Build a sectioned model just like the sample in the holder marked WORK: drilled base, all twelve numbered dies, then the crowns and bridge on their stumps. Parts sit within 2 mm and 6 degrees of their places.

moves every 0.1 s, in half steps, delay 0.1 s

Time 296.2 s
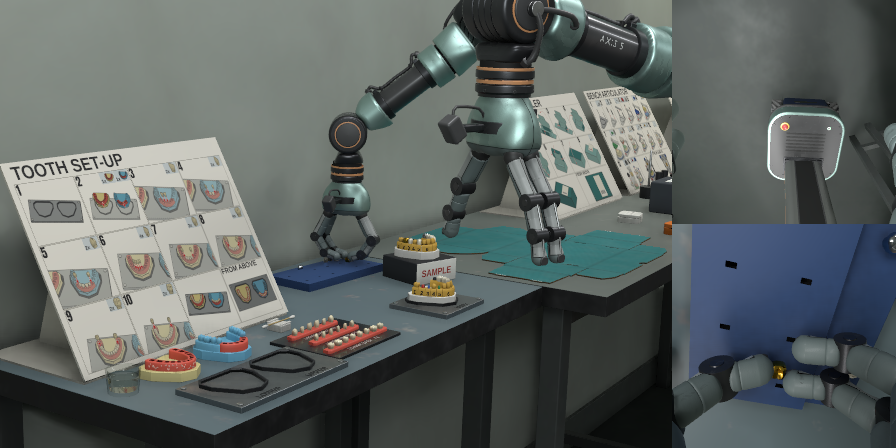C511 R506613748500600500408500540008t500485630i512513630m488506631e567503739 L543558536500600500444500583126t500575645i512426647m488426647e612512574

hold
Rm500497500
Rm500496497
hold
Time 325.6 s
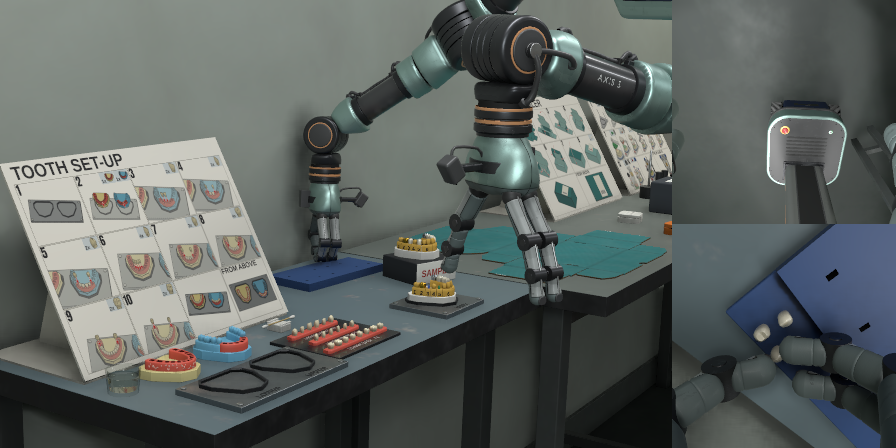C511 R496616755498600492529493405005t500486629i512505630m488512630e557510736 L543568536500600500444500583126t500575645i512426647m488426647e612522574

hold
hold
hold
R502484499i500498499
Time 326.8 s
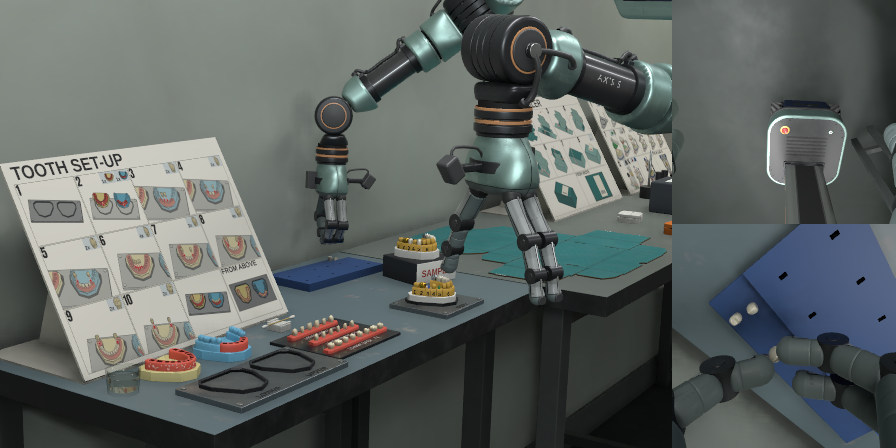C511 R501606745498600494529495405006t500486630i512504630m488512630e565496751 L543568536500600500444500583126t500575645i512426647m488426647e612522574

R541512438501500502500
R523516464501500502500
R510518488
R503522497
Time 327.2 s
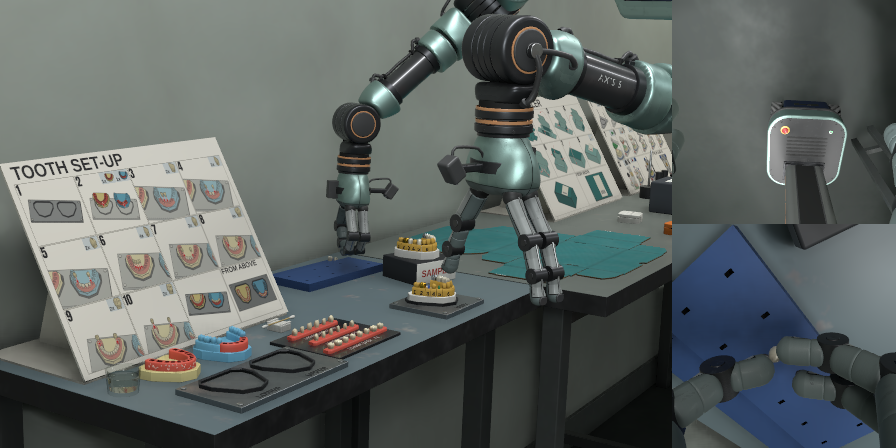C511 R508609734496600496530497405006t500486630i512504630m488512630e569499751 L543568536500600500444500583126t500575645i512426647m488426647e612522574

R502524499
R504516499
R504506499
R502500499
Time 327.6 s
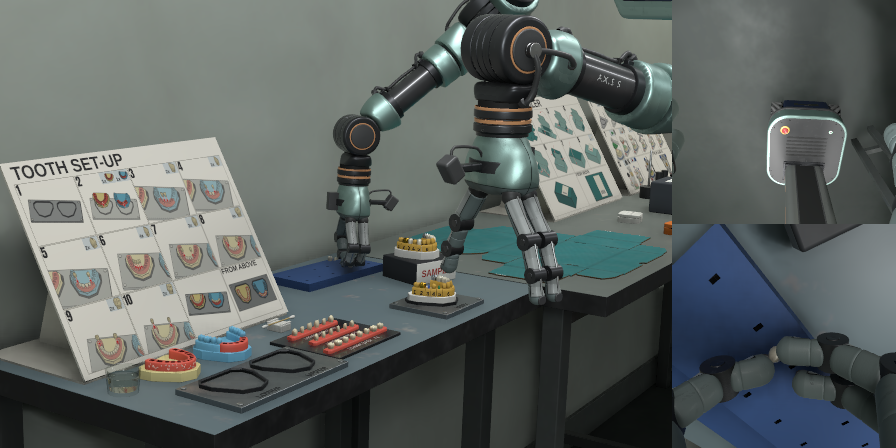C511 R508613734497600496530497405006t500486630i512504630m488512630e570503748 L543568536500600500444500583126t500575645i512426647m488426647e612522574

hold
hold
hold
R503498503i500499500
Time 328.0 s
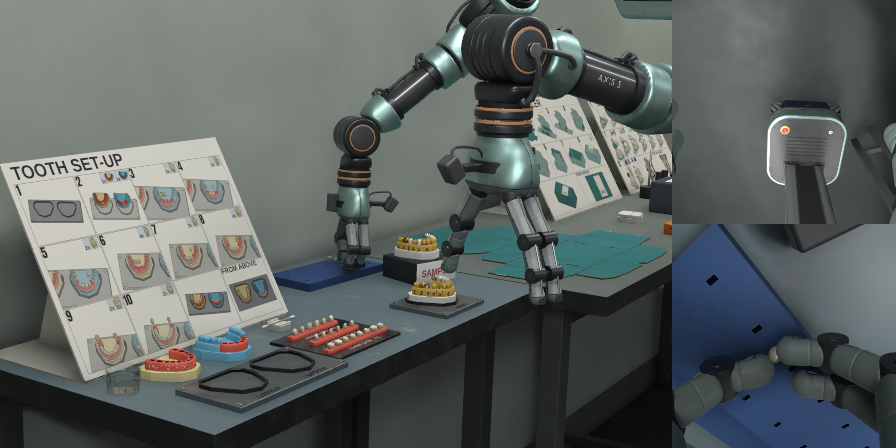C511 R508614734496600496530497405006t500486630i512504630m488512630e570504748 L543568536500600500444500583126t500575645i512426647m488426647e612522574

R501498504t500500499i500499500
Rt500498500i500502500m500502500
Rm500501500
Rm500499500
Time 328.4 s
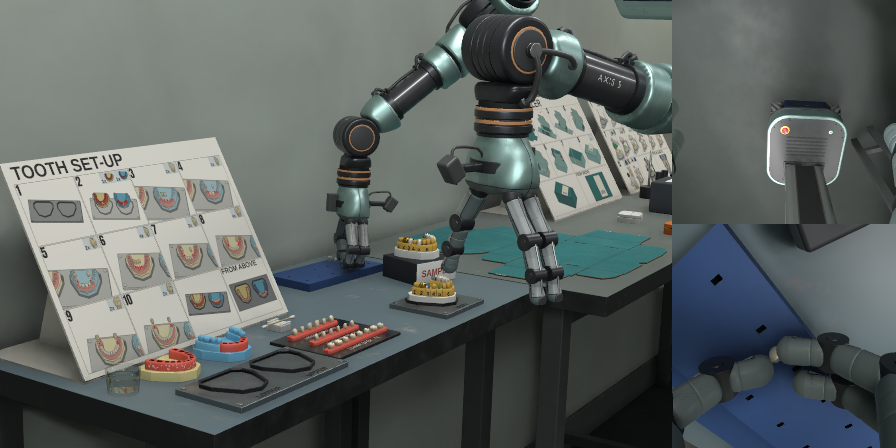C511 R508614735496600496530497405008t500484629i512505630m488513630e570504748 L543568536500600500444500583126t500575645i512426647m488426647e612522574

Rt500501500i500507500m500499500
R504494500t500502500
R503484501
R502476499500502500500
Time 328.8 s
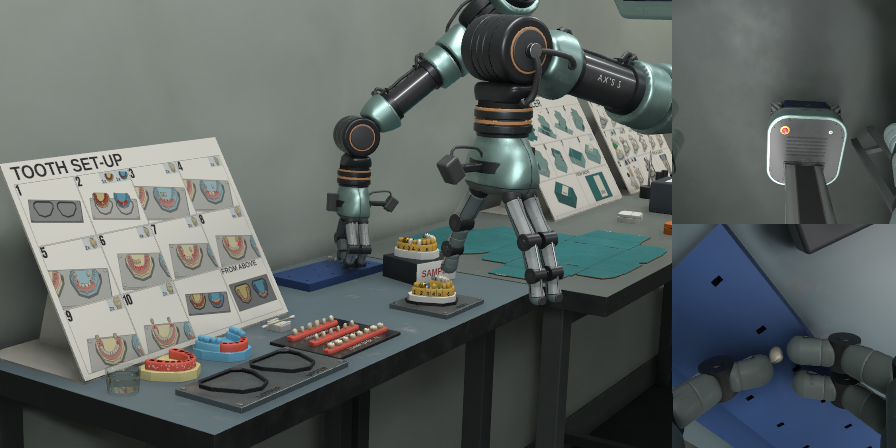C511 R508613735496600496530497405009t500486629i512511630m488512630e570502749 L543568536500600500444500583126t500575645i512426647m488426647e612522574

R504480499500512500500
R506488500502524499500
R508492499503546497500
R512494498502566495500
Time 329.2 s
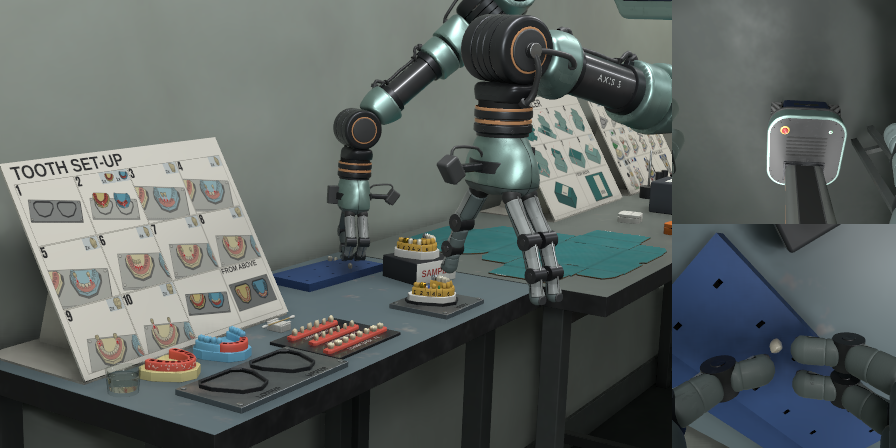C511 R509610735497600498511498401009t500486629i512512630m488512630e569499751 L543568536500600500444500583126t500575645i512426647m488426647e612522574

R512496498502568495500
R510498498503558497500
R506500498501538497500
R506500498499520498500
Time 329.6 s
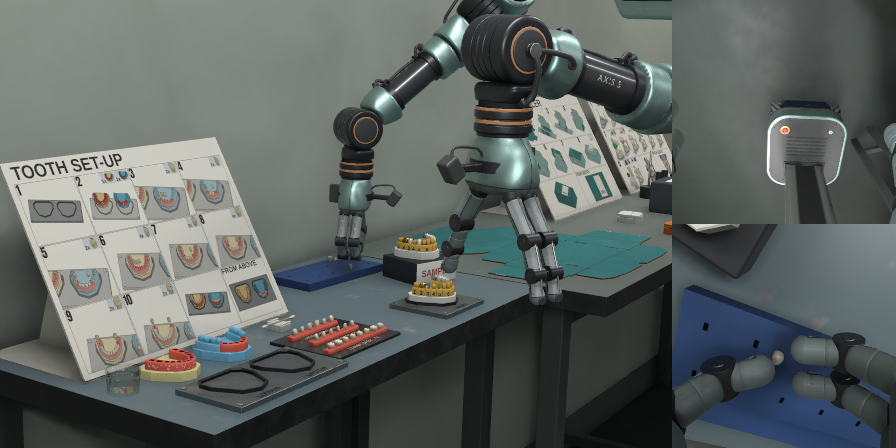C511 R510610735499600500470500404009t500486629i512512630m488512630e569500750 L543568536500600500444500583126t500575645i512426647m488426647e612522574

R504498500
hold
hold
R503504501500514500500
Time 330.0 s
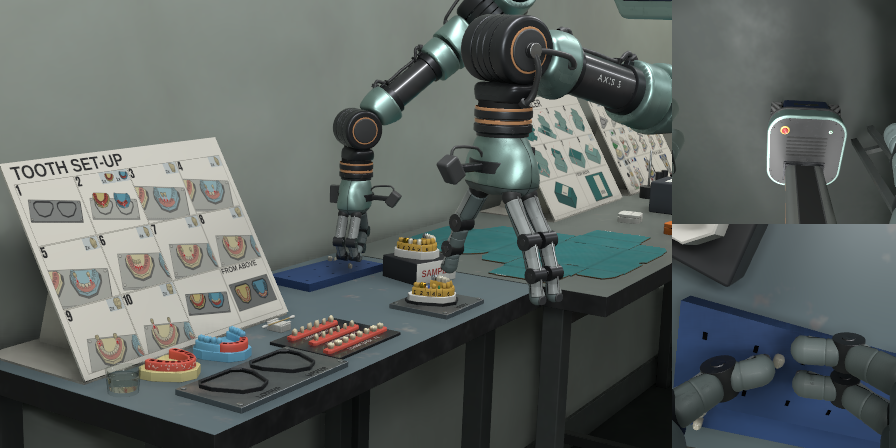C511 R510610735500600500468500405009t500486629i512512630m488512630e569500750 L543568536500600500444500583126t500575645i512426647m488426647e612522574

R501510502500526500500
R500512500500520500500
R500510500
R502506499
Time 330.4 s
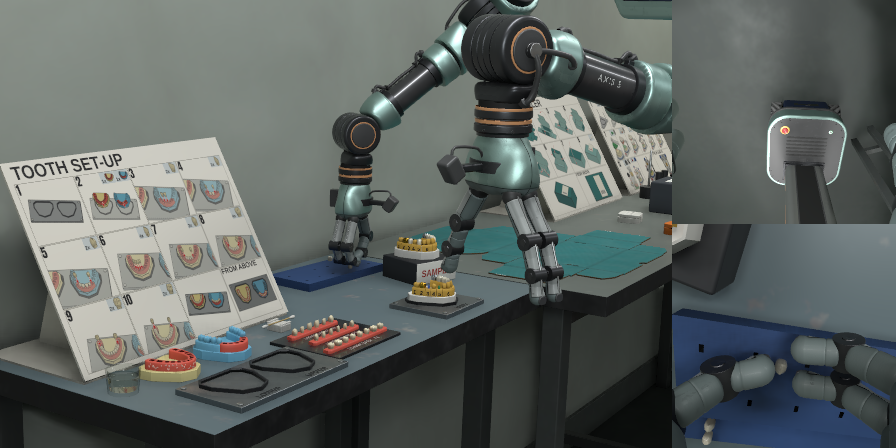C511 R510613735500600499456500410009t500486629i512512630m488512630e570503748 L543568536500600500444500583126t500575645i512426647m488426647e612522574

R502502499501500502500
hold
hold
R503498501
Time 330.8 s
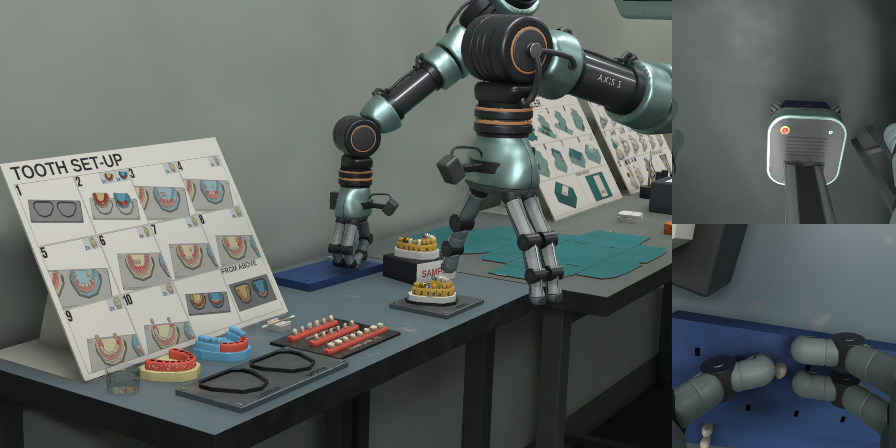C511 R510614735500600500456500410009t500486629i512512630m488512630e570504748 L543568536500600500444500583126t500575645i512426647m488426647e612522574

hold
Rm500498501
hold
Rm500498501
R504498499m500497500
Rm500497499
Rm500497499
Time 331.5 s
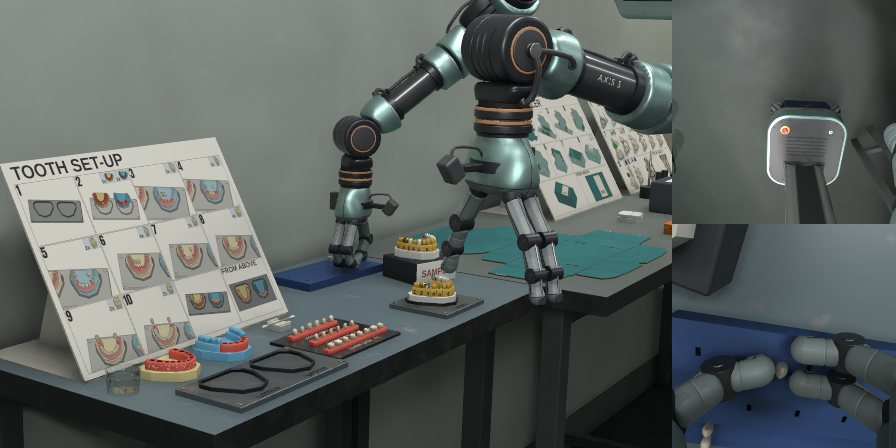C511 R510614735500600500456500410008t500486629i512512630m488509631e570504748 L543568536500600500444500583126t500575645i512426647m488426647e612522574

Rm500497499
Rm500497499
Rm500497499
Rm500497499
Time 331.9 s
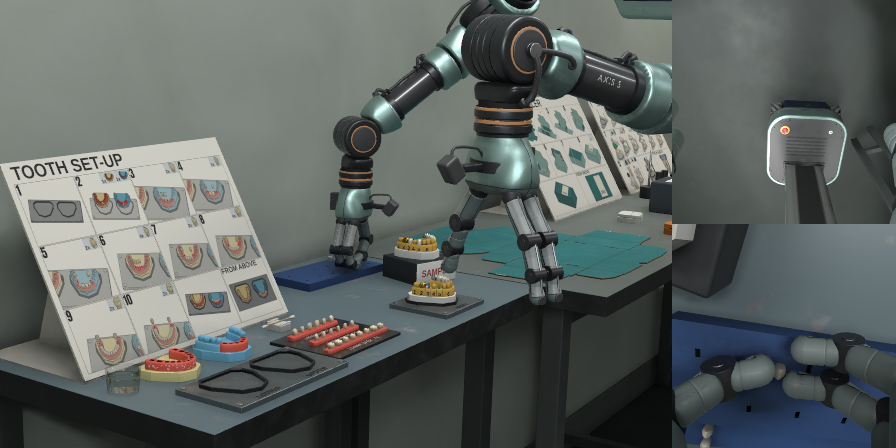C511 R510614735500600500456500410006t500486629i512512630m488506630e570504748 L543568536500600500444500583126t500575645i512426647m488426647e612522574

Rm500497499
Rm500497499
Rt500501500
Rm500497501
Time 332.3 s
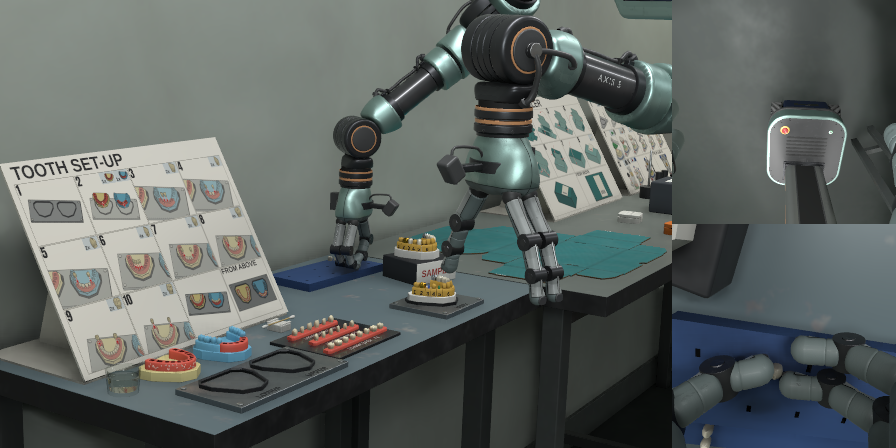C511 R510614735500600500456500410006t500485630i512512630m488504630e570504748 L543568536500600500444500583126t500575645i512426647m488426647e612522574

Rm500497499
hold
hold
Rm500497498
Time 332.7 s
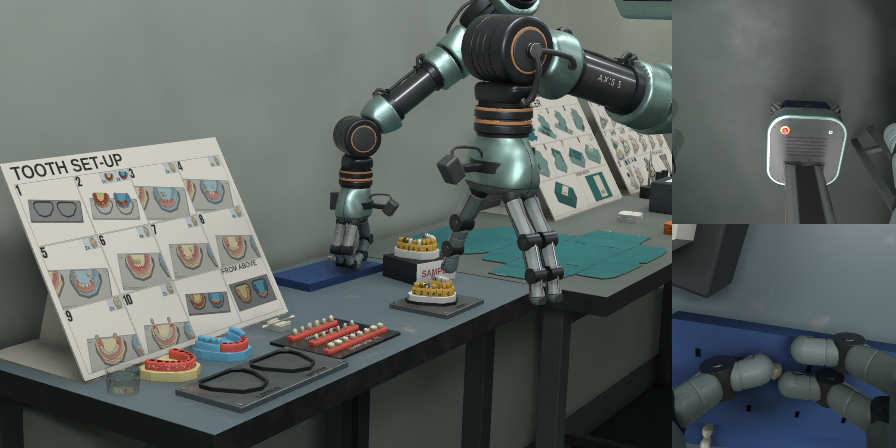C511 R510614735500600500456500410006t500485630i512512630m488504630e570504748 L543568536500600500444500583126t500575645i512426647m488426647e612522574

hold
hold
hold
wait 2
R502484499
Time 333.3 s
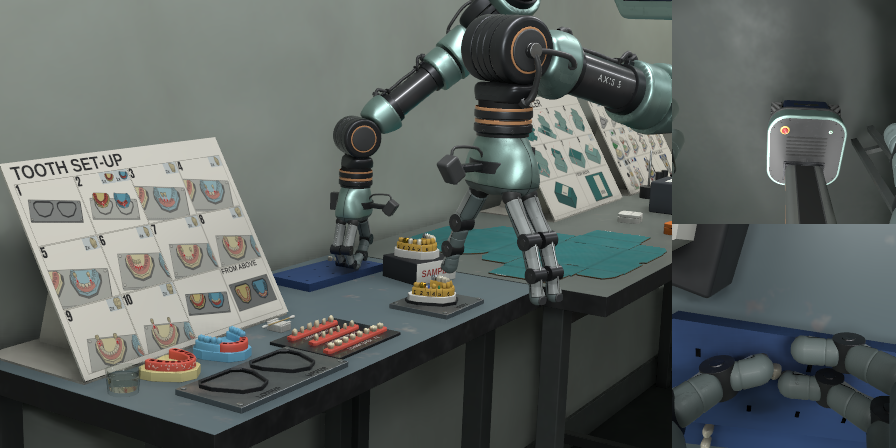C511 R510614735500600500456500410006t500485630i512512630m488504630e570504748 L543568536500600500444500583126t500575645i512426647m488426647e612522574

R502472499
R505472496500498500500
R510478488502496499500
R525478465502486499500
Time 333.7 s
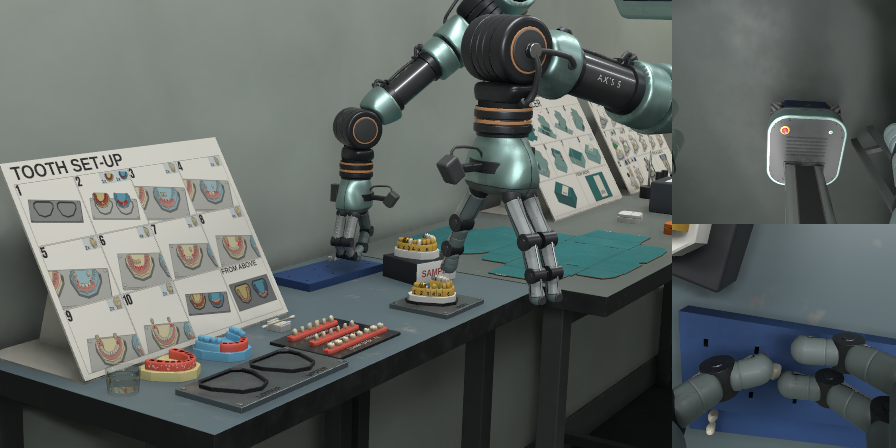C511 R511609734500600500457500410006t500485631i512512630m488503630e569499751 L543568536500600500444500583126t500575645i512426647m488426647e612522574

R540476442502474499500
R556480421504464499500
R569484404506458498500
R575488393506454498500
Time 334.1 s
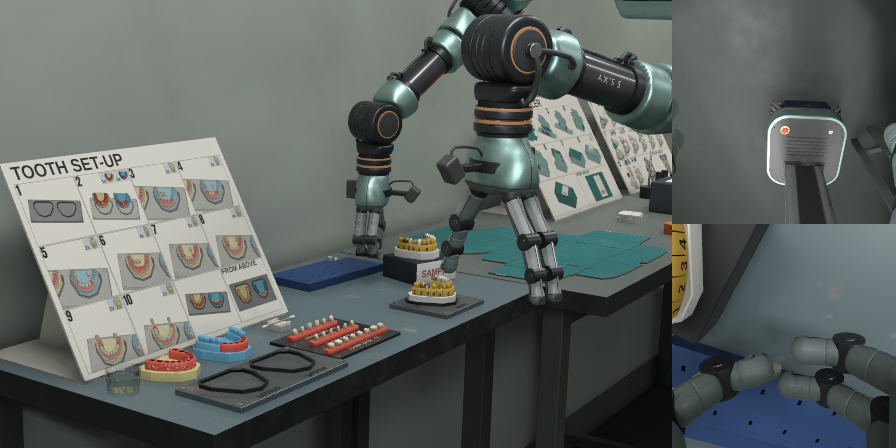C511 R521605718500600503481503402006t500485631i512512630m488503630e573498753 L543568536500600500444500583126t500575645i512426647m488426647e612522574

R576488388506452498500
R574488391504452500500
R570488397504456500500
R561492411504462500500
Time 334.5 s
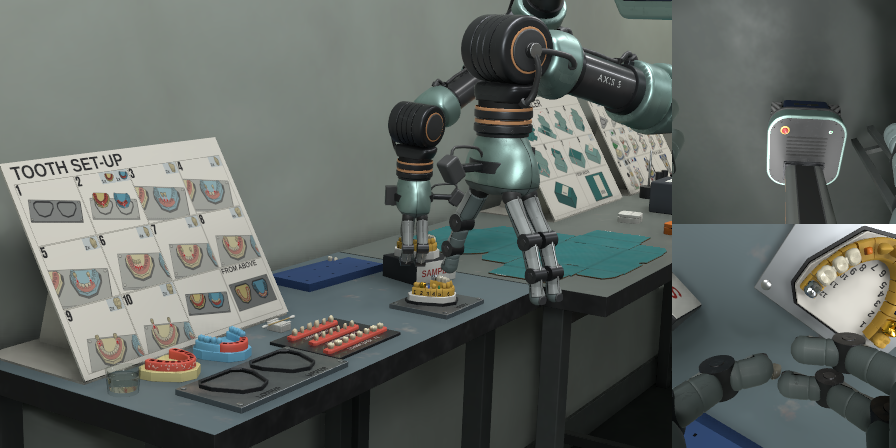C511 R537603695499600507515507401006t500485631i512512630m488503630e590515743 L543568536500600500444500583126t500575645i512426647m488426647e612522574

R549496426504468500500
R540504442504474500500
R530512459503482501500
R519514476500490500500
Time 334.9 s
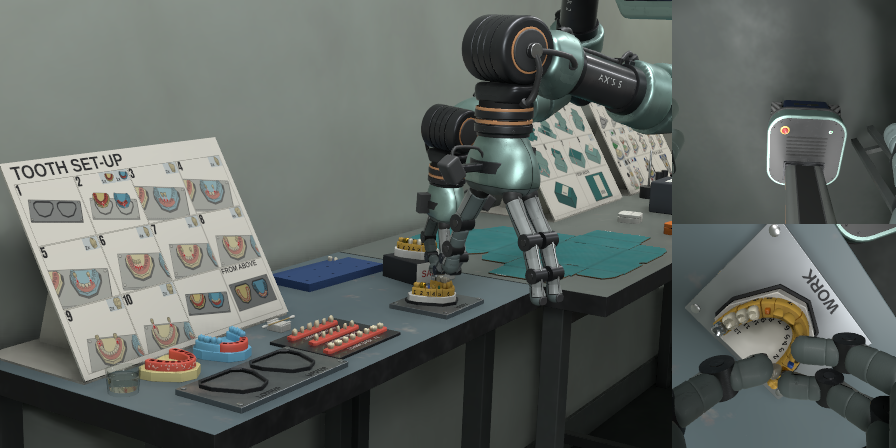C511 R545604683497600509534510406006t500485631i512512630m488503630e605526728 L543568535500600500444500583126t500575645i512426647m488426647e612522574

R508512493500496500500
hold
hold
R502498499
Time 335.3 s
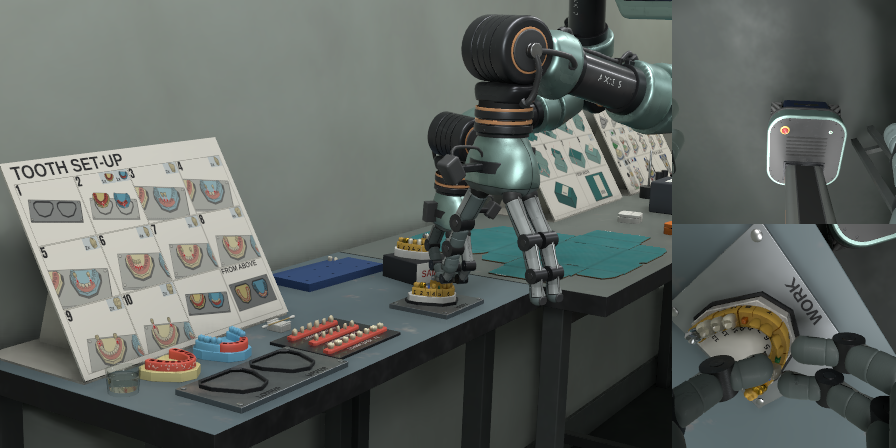C511 R545606682496600509535510407006t500485631i512512630m488503630e606527726 L543568536500600500444500583126t500575645i512426647m488426647e612522574

hold
hold
R502500499509502501500
R502502499516502503500
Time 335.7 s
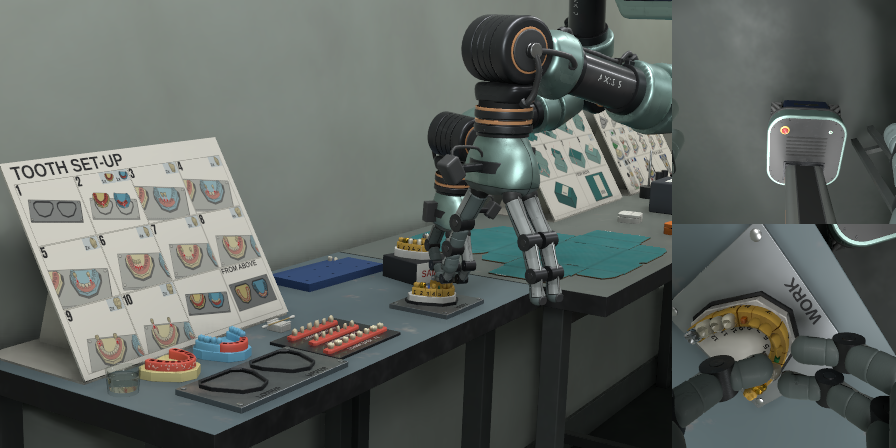C511 R545606682496599511535512407006t500485631i512512630m488503630e607528724 L543568536500600500444500583126t500575645i512426647m488426647e612522574

R504504499
R504506500504500500500
R503506501
R500506500
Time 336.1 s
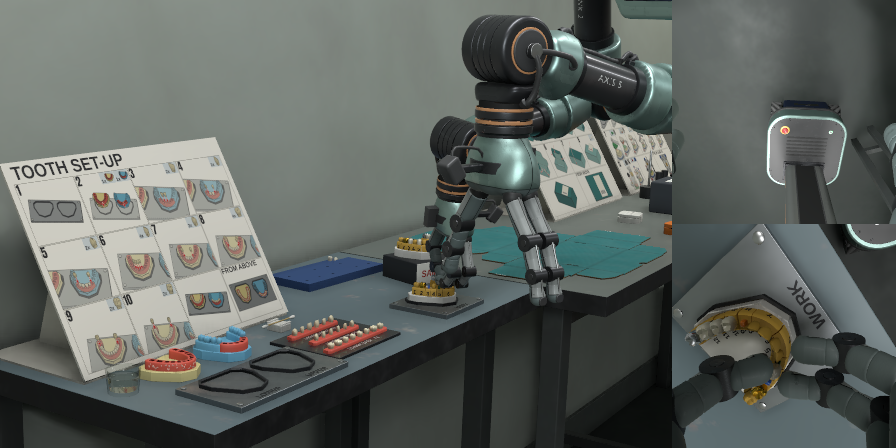C511 R546607682496599517535517408006t500485631i512512630m488503630e609530720 L543568535500600500444500583126t500575645i512426647m488426647e612522574

R500506500
R503506501
hold
hold
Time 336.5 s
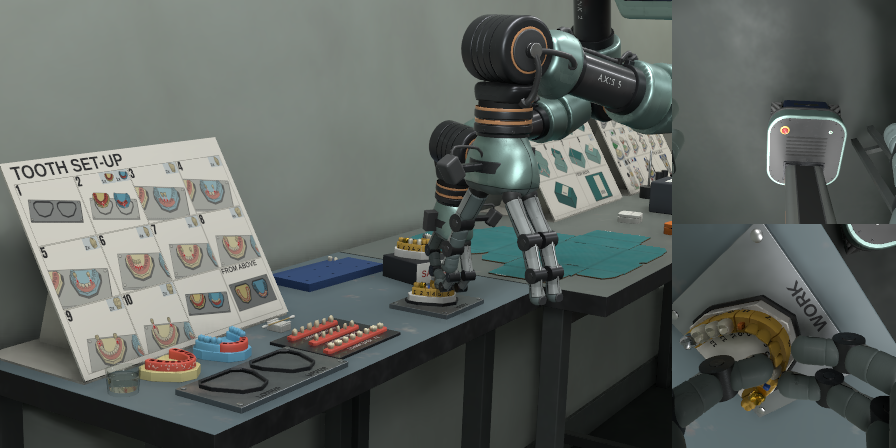C511 R546609682496599516535517408006t500485631i512512630m488503630e609530719 L543568536500600500444500583126t500575645i512426647m488426647e612522574

R502498499
hold
Rm500498499
R501498502t500501500m500499500
R500498504t500499500i500501500m500501500
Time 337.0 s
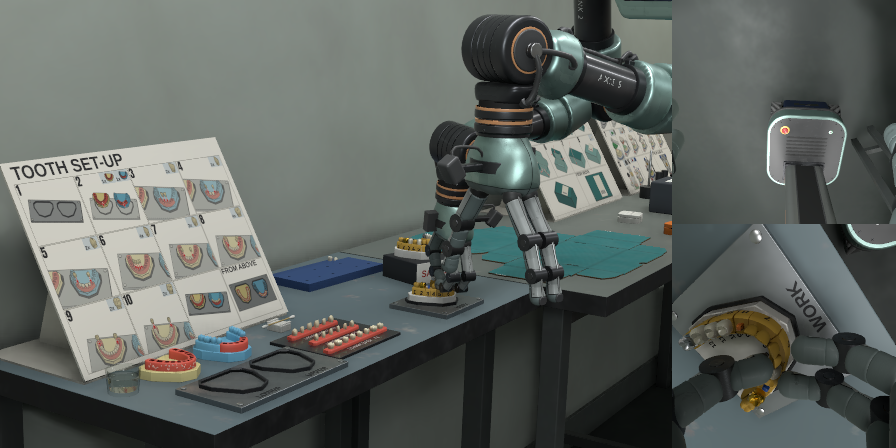C511 R546609682496599516535517408006t500485631i512512630m488503630e609530719 L543568536500600500444500583126t500575645i512426647m488426647e612522574

Rt500498500i500502500m500502500
Ri500500499
Rt500501499i500499500m500508500
Rt500502499
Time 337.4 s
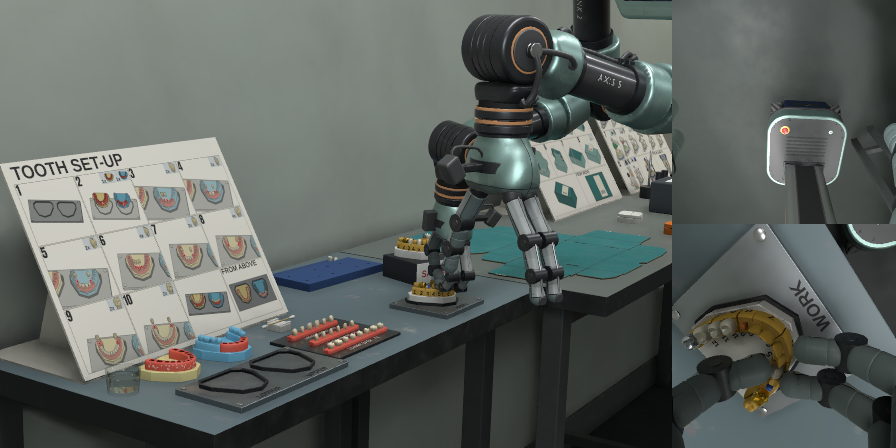C511 R545609682496599516535517408009t500483631i512513630m488505630e608530720 L543568536500600500444500583126t500575645i512426647m488426647e612522574

hold
R502494499t500502500
R502482499t500501500
R503474501
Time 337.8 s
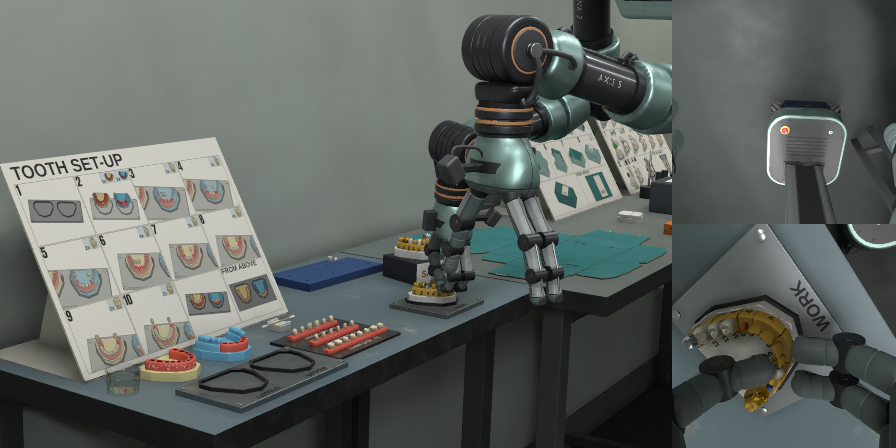C511 R545608682496599516535517408009t500486630i512512630m488512630e608530720 L543568536500600500444500583126t500575645i512426647m488426647e612522574

R500478506500502500500
R493486515500508500500
R478488538498520501500
R463488565496532500500
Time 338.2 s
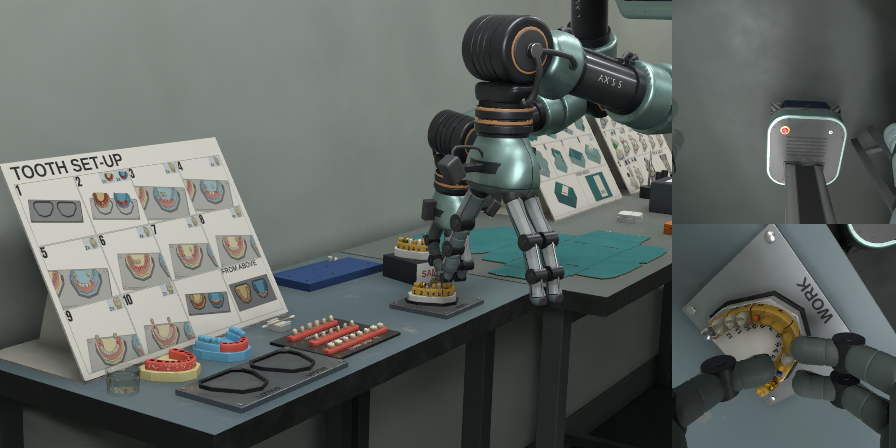C511 R544604684496599516531517406009t500486630i512512630m488512630e604527727 L543568535500600500444500583126t500575645i512426647m488426647e612522574

R448494588494542500500 L501498502
R440502602492550501500
R435506612492554501500
R434504614492556501500
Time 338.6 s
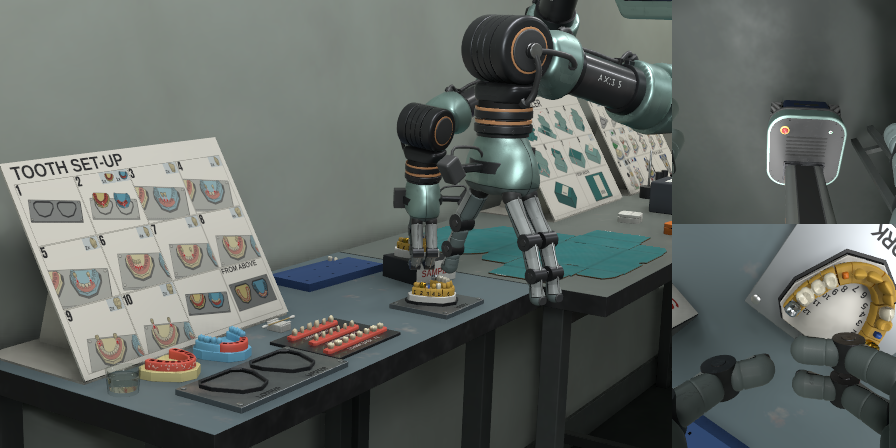C511 R533604703501599512499512401009t500486630i512512630m488512630e582509747 L543568536500600500444500583126t500575645i512426647m488426647e611522574

R434502614492558501500
R431502618493560503500
R430502616493560505500
R433502617494558507500
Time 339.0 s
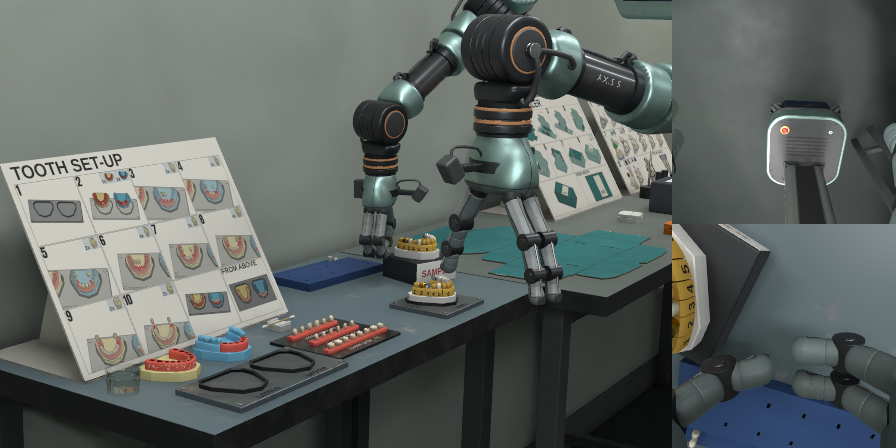C511 R518605728504600506458507410009t500486630i512512630m488512630e568495753 L543568536500600500444500583126t500575645i512426647m488426647e612522574

R437504611496554506500
R444504600496548506500
R453506586498542505500
R462510570498536505500
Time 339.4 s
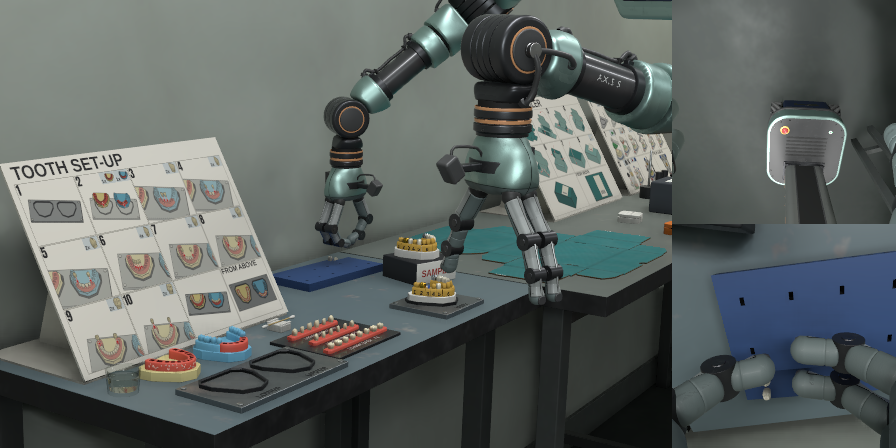C511 R504606751501600501427502432009t500486630i512512630m488512630e564498750 L543568536500600500444500583126t500575645i512426647m488426647e612522574

R474514546499526503500
R488516526501514502500
R496518512
R503516503
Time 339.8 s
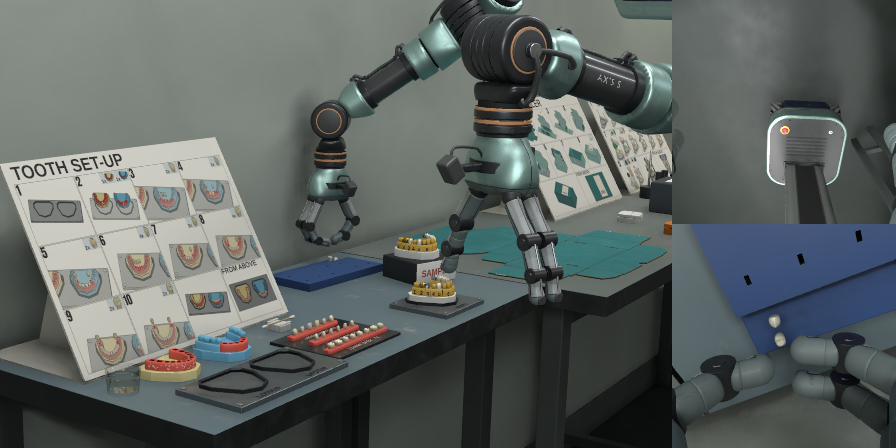C511 R499610760500600500416500445009t500486630i512512630m488512630e561504743 L543568536500600500444500583126t500575645i512426647m488426647e612522574

R504510499
R504500499500500500500
R502496499
hold
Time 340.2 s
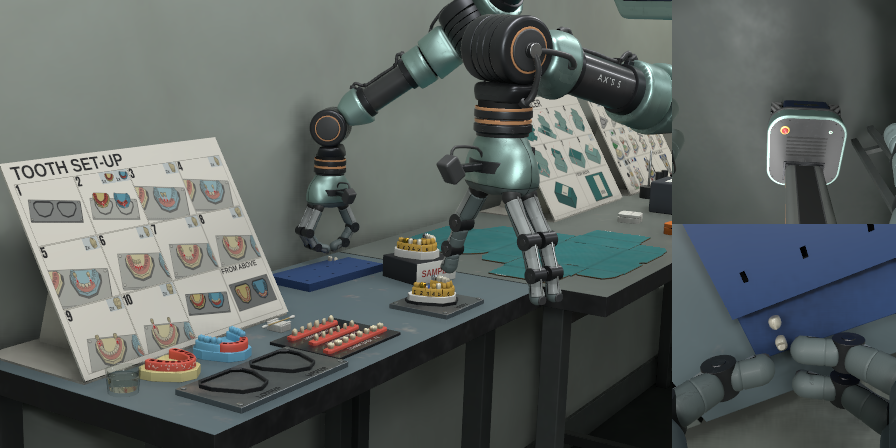C511 R499612760500600500416500445009t500486630i512512630m488512630e560506742 L543568536500600500444500583126t500575645i512426647m488426647e612522574

hold
R502504499
R500510500
R501512497
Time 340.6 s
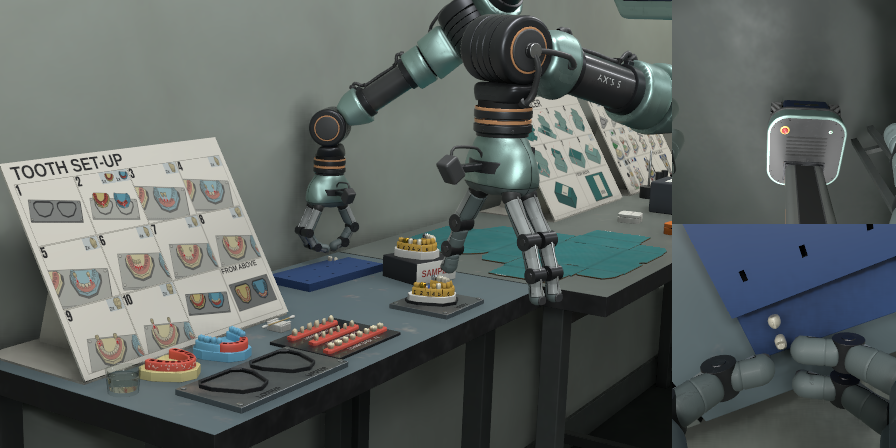C511 R498613760500600500416500445009t500486630i512512630m488512630e559507740 L543568536500600500444500583126t500575645i512426647m488426647e612522574

R503510497
R504506499
R504502500
R502500499
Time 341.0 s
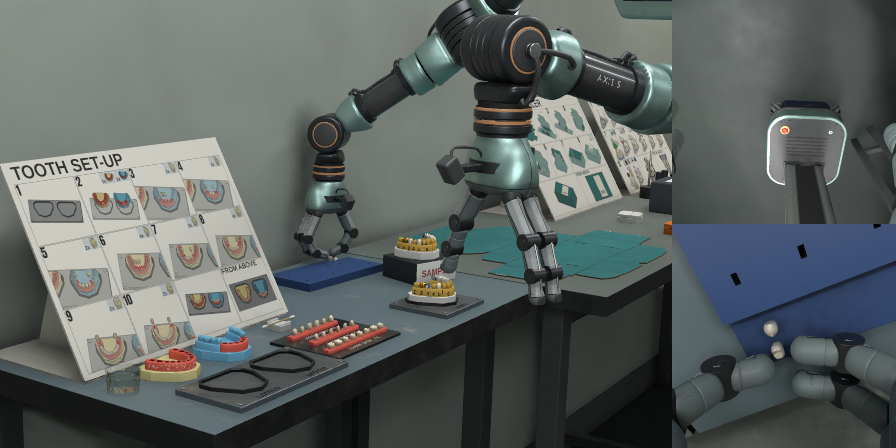C511 R498615760500600500416500445009t500486630i512512630m488512630e559509738 L543568536500600500444500583126t500575645i512426647m488426647e612522574

R502498499
hold
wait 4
R504496499
hold
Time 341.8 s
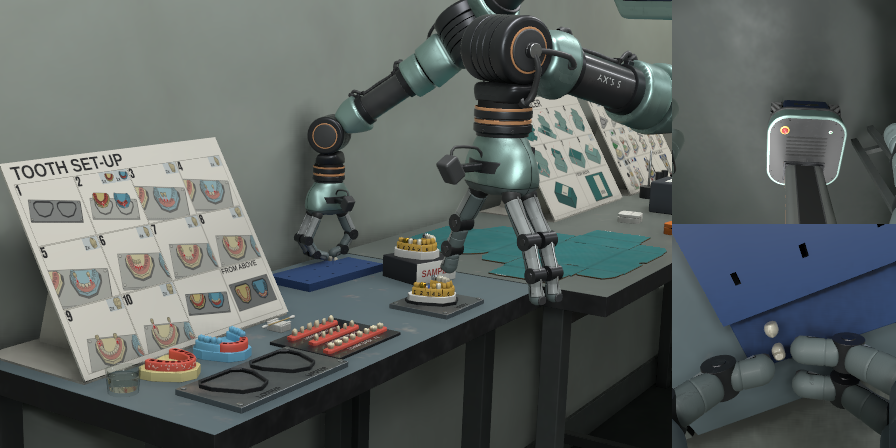C511 R498616760500600500416500445009t500486630i512512630m488512630e559509738 L543568536500600500444500583126t500575645i512426647m488426647e612522574

hold
R502496499
hold
Ri500498501
hold
Ri500498501
Ri500497500
Ri500497500
Ri500497499
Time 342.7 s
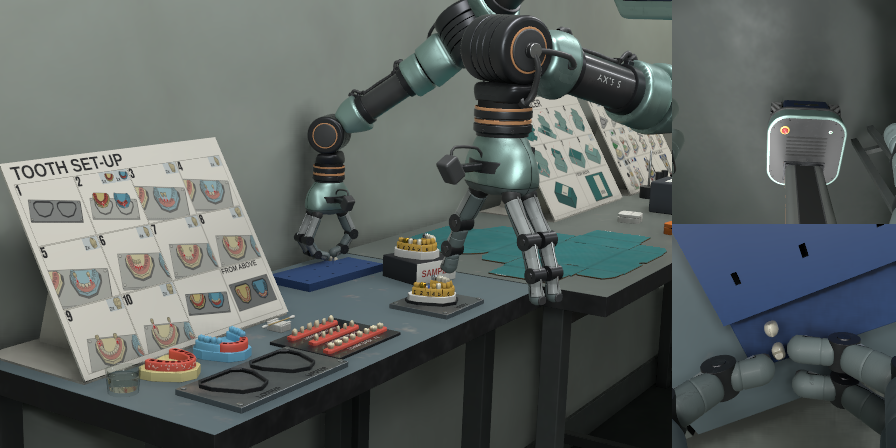C511 R498615760500600500416500445008t500486630i512509631m488512630e559509738 L543568536500600500444500583126t500575645i512426647m488426647e612522574

Ri500496499
hold
Ri500496499
Ri500496499
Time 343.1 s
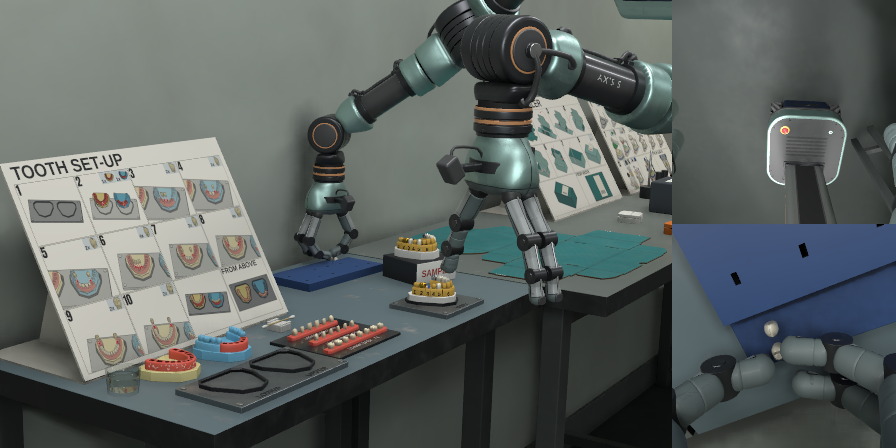C511 R498615760500600500416500445006t500486630i512505630m488512630e559509738 L543568536500600500444500583126t500575645i512426647m488426647e612522574

hold
Ri500496498
Rt500501499
Ri500496498
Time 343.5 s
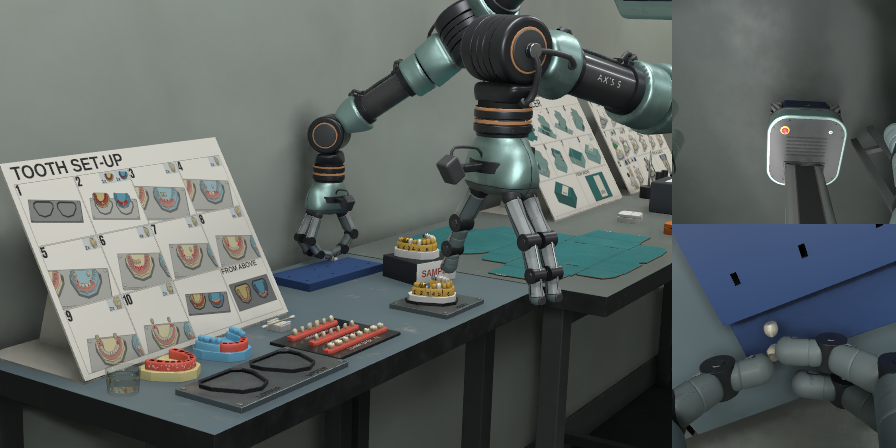C511 R498615760500600500416500445005t500485630i512503630m488512630e559509738 L543568536500600500444500583126t500575645i512426647m488426647e612522574

hold
hold
hold
hold
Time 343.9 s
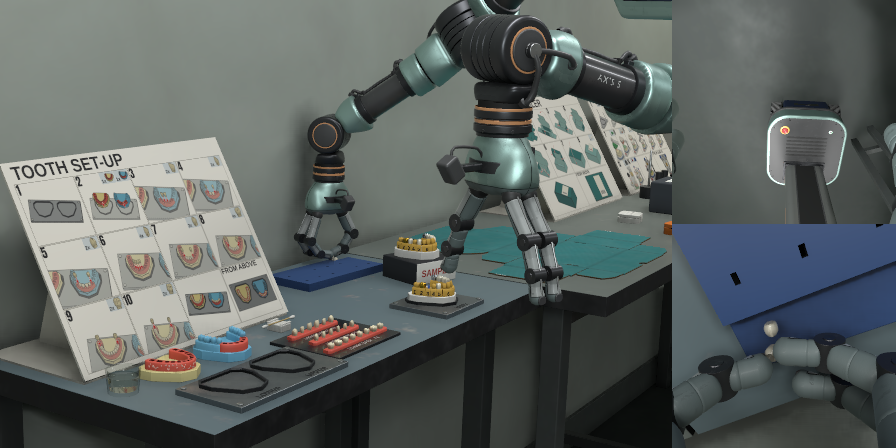C511 R498615760500600500416500445006t500485630i512502629m488512630e559509738 L543568536500600500444500583126t500575645i512426647m488426647e612522574

hold
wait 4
Rt500501499i500498499
R504496500t500499500i500499500
Rt500498500i500502500m500502500
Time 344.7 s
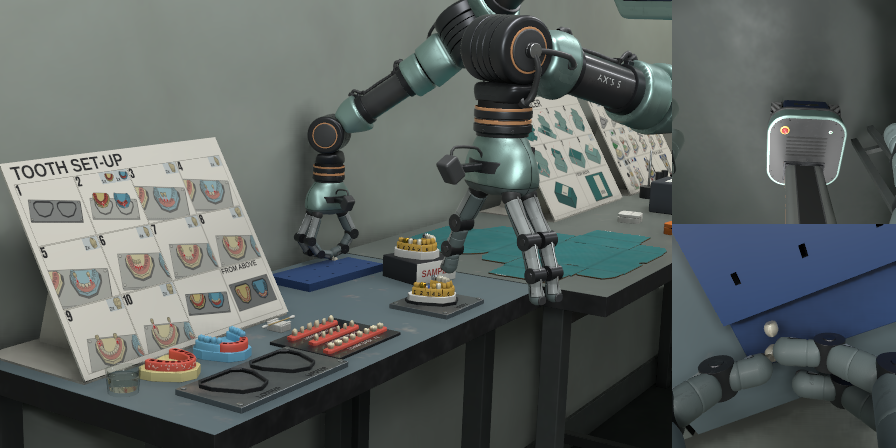C511 R498615760500600500416500445006t500485630i512502629m488512630e559509738 L543568536500600500444500583126t500575645i512426647m488426647e612522574

Rt500498500m500501500
Rt500499500i500504500m500499500
Rt500502500i500508501m500499500
R504498499t500503499i500508501
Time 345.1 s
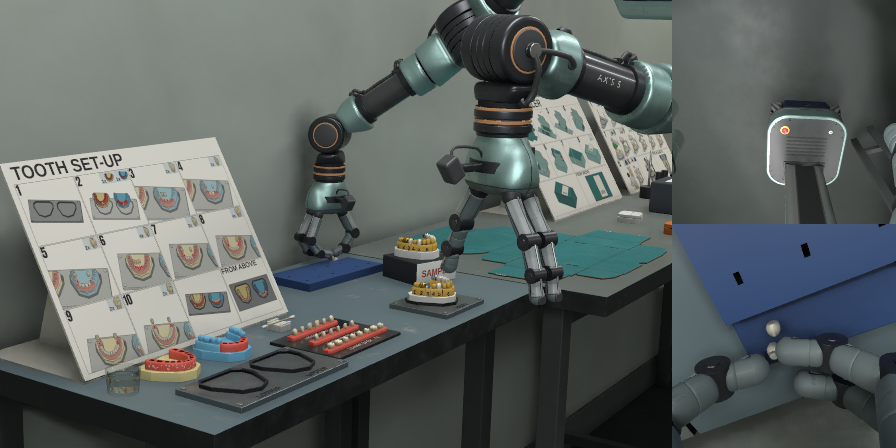C511 R498615760500600500416500445009t500483630i512505629m488512630e559509738 L543568536500600500444500583126t500575645i512426647m488426647e612522574

R506498500
R509498501
R507496502t500501500
hold
